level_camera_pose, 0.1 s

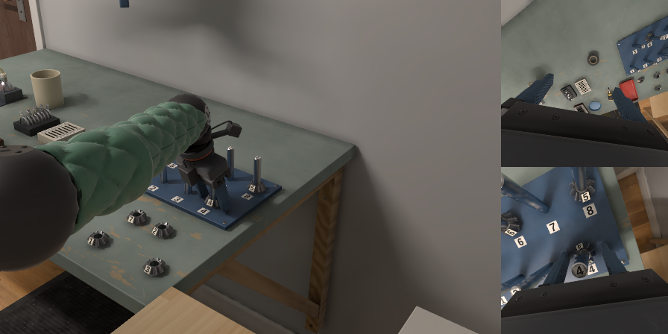R -60 600 949, 22 95 22, 70 0 -72, 59. L -296 281 1335, 0 100 0, 23 0 -97, 110. Camera 625, 1 48 88, 100 -3 0
R485650487522595522570500428059 L426570584500600500523500403110

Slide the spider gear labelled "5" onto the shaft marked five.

R485646487522595522570500429059
